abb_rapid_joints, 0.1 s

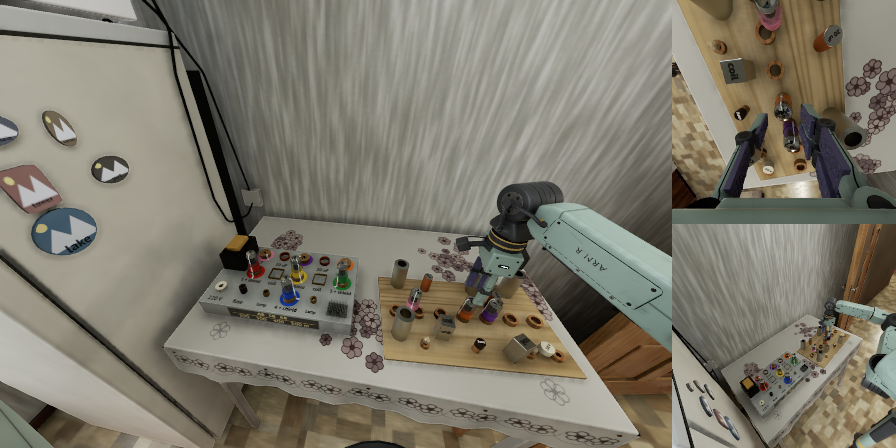R joints 69 102 -81 102 -76 97 -59, 697 -138 122, 0 0 -100, 100 7 0, 41. Torso joints 570. Base. Head 24 35. Camera 236 36 567, 75 33 -58, 40 -91 0
MoveAbsJ [68.8,102.0,-80.6,102.0,-76.1,96.6,-59.2], vmax, fine, tool0;
g_MoveTo 41.1;
Set_torso [570.0];
Set_base [0.0,0.0,0.0];
Set_head [23.8,35.3];

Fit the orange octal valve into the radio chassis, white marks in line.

MoveAbsJ [68.8,101.6,-81.0,102.2,-76.5,96.3,-59.1], vmax, fine, tool0;
Set_base [0.1,0.1,0.0];
